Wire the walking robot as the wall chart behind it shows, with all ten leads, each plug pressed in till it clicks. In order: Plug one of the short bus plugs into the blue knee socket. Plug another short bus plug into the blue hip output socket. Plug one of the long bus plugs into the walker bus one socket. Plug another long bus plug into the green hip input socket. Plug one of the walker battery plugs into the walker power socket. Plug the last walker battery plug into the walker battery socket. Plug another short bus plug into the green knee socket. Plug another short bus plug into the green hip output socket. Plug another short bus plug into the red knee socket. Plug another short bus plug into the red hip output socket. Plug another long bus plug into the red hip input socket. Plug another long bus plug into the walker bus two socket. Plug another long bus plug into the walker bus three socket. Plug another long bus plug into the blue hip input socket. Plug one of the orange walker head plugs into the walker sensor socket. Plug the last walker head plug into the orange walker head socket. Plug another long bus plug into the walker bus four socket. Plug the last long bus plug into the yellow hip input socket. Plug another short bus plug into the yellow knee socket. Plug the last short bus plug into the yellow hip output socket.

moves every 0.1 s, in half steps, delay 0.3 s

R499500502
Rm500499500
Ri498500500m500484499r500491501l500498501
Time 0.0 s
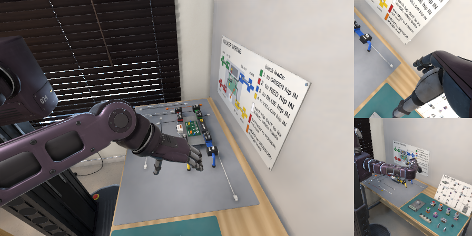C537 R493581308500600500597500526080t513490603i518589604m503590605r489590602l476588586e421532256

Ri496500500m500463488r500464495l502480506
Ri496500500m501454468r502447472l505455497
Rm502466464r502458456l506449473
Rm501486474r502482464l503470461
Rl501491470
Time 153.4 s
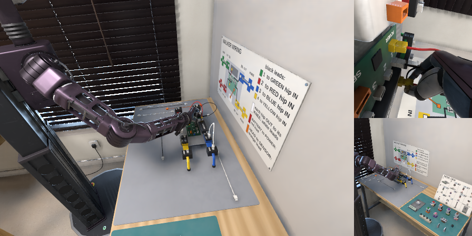C537 R522635424584550521489478597002t510529604i513551605m505538552r492535547l482535543e443591352

R498506501506502500500
R498510501519506503500
R499514498526506503500
R499518498524506504500
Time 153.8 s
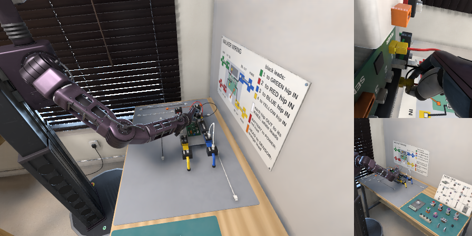C537 R522635424584550522489476597002t509529604i513551605m505538552r492535547l482535543e442592353

R499518498516504504500
R498514501
hold
hold
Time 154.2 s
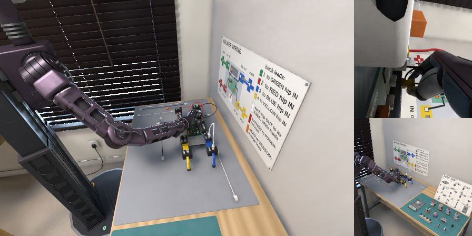C537 R522636424583548527494460591001t506531603i513551605m505538552r492535547l482535543e437598357

R500502500
R500498500r500501500
Rt508513496i503484494m500500502r500500501l500500501
R499500502t506502499i501496498m500499506r500499503l500499503
Rt505494501i499503500m500500506r500498506l501498506
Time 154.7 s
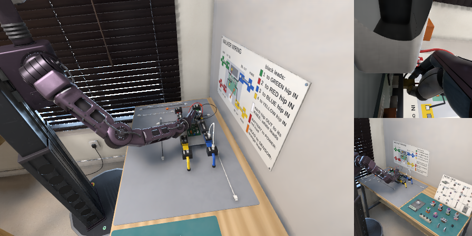C537 R522636424583548527494459591001t507530603i513551605m505538552r492535547l482535543e437598357

Rt505493501i499504500m500499507r500499504l500499504
Rt505493501i499504500
R498498501t502496500r500500502l500500501
Rm500500501
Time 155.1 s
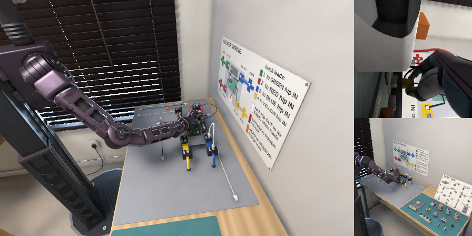C537 R522636424583549527494460591004t509528604i513553605m505537557r492534551l482534546e437598357

Rt502497500l501500501
Rr500500502l500500501
Rl500500501
Rl500500501
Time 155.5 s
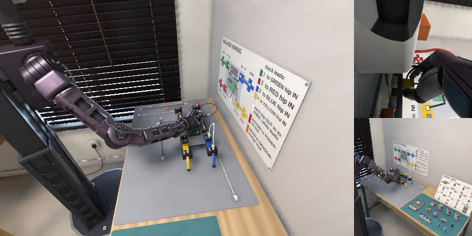C537 R522636424583549527494460591011t512523604i513557605m506536562r492534555l482533549e437598356

Rt503497501i500499500
hold
R496498501
R491496498
R484488494
R472480487i500499500
R457470478t500500501
R443462466t499502500
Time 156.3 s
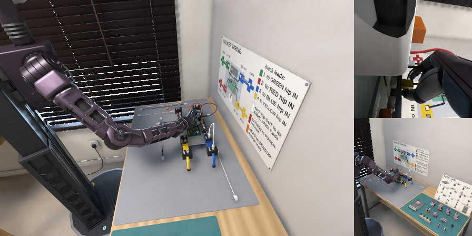C537 R521635423583549526495460591012t514521605i513556605m506536562r492534556l482533550e436598354

R431456458t498502500
R420456457
R410462464
R403468476
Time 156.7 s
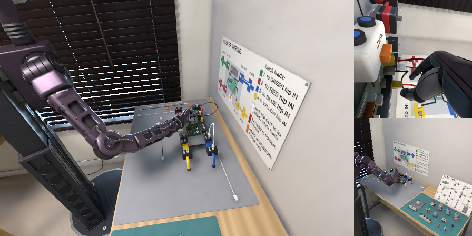C537 R510628417583549526495460591011t514522605i513556605m506536562r492534556l482533550e429597340

R401474485
R406480490
R421486492
R445490494
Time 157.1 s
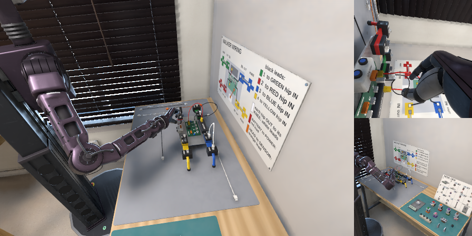C537 R491622411583549527494460591011t513522605i513556605m506536562r492534556l482533550e416596327

R468494498
R485498500
hold
hold
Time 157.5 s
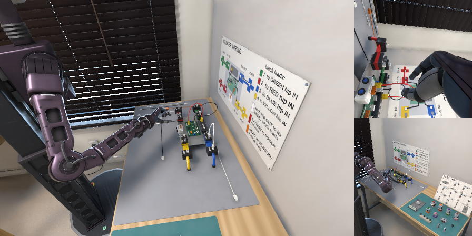C537 R479619409583549527494460591011t513522605i513556605m506536562r492534556l482533550e408596323

hold
hold
hold
R501502504
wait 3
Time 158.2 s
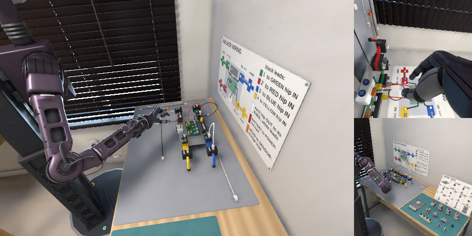C537 R478619409583549527494460591011t513522605i513556605m506536562r492534556l482533550e406596323

B502500504
B509501516
B518503534
B526505551
B532506562
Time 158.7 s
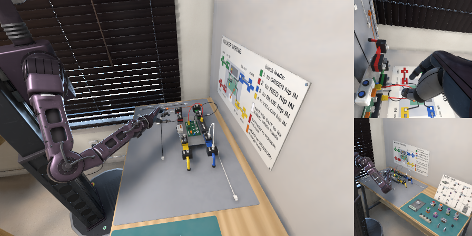C537 R479619412583548528493459591011t513522605i513556605m506536562r492534556l482533550e408596325

B535507568
B535507568
B532506562
B527505551
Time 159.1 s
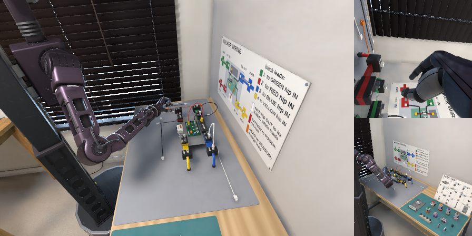C537 R483619439578548539480459589011t513522605i513556605m506536562r492534556l482533550e422596338

B519504537
B509502518
hold
hold
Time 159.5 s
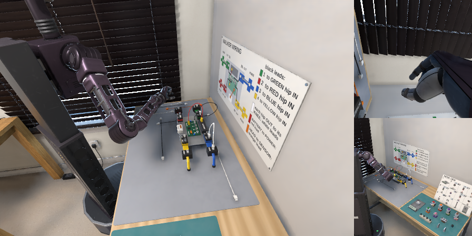C537 R482620470570549552466460585011t513522605i513556605m506536562r492534556l482533550e440596362

hold
hold
hold
hold
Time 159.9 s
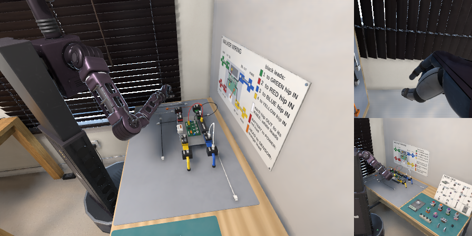C537 R482619473569548553464459584011t513522605i513556605m506536562r492534556l482533550e443596367

hold
R490508503497500505500i500501500
R479520508495500512500
R462538514491498521500
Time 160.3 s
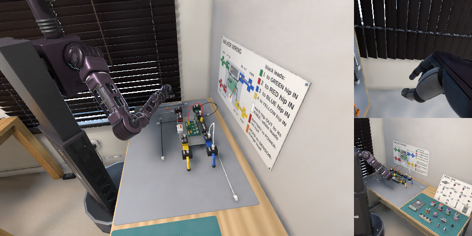C537 R482619473569549553464460584011t513522605i513556605m506536562r492534556l482533550e443596367

R451554519487498528500
R442564522484498533500
R438566523483498538500
R441560520484496540500
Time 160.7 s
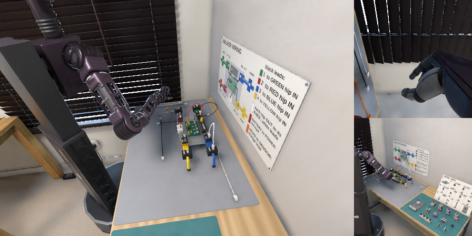C537 R476625475564558551468460586011t513522605i513556605m506536562r492534556l482533550e443596368

R448552516484496540500
R455540510483498538500
R458532507481498538500
R460526505482496540500
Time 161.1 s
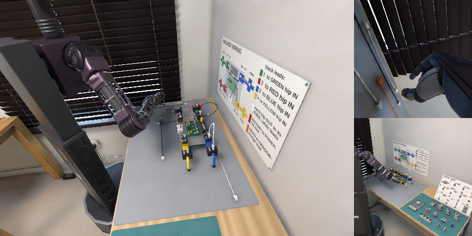C537 R464638478545577545476462590011t513522605i513556605m506536562r492534556l482533550e446598373

R462522504484496540500
R464518504483498538500
R465512501483498538500
R467506501484498540500
